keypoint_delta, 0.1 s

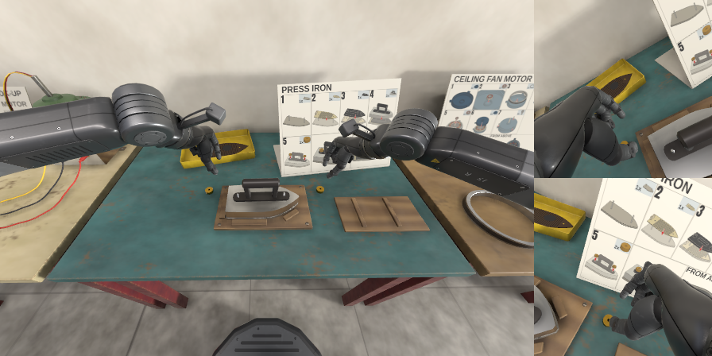R 180 369 383, -30 95 -1, -3 0 100, 19, tips 15 23 125, 15 71 125, 6 43 74, -10 41 66, -21 39 59. L -136 325 361, 19 98 1, 3 0 -100, 26, tips 15 -18 124, 15 -76 126, 6 -43 74, -10 -40 66, -21 -39 59. Base. Head 0 37. Camera 479, 0 73 68, 100 0 0

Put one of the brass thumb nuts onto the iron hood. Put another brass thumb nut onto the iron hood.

R499499500501500500501500500t500499500i499500500m500500500r500500499l501499499 L448519514521495504520496495t500500500i500500500m500500500r500500500l500500500 B500500500
